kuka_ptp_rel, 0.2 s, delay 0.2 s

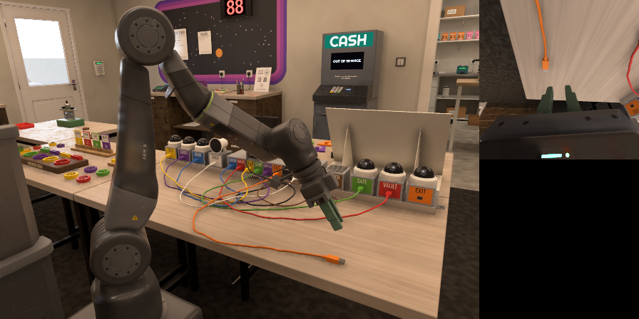R joints 34 20 105 -34 36 66, 378 -370 89, 13 -48 -87, 97 25 0, 23. Torso joints 299. Base. Camera -304 -561 453, 80 53 -29, 55 -84 -3

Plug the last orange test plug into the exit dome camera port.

PTP_REL {A1 0.14, A2 1.44, A3 1.37, A4 -2.86, A5 -1.28, A6 4.79}
